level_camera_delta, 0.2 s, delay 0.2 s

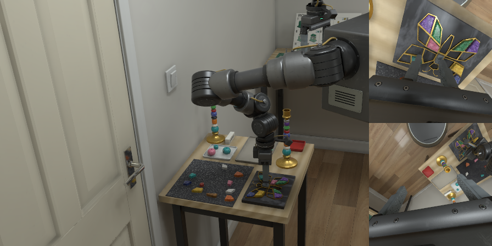R 434 504 1649, 0 100 0, -78 0 -63, 110. L 222 938 1492, 0 100 0, -20 0 -98, 38. Camera 989, -4 42 91, 100 9 0

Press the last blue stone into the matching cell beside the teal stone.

R499500500500500500500 L393497520500464500500
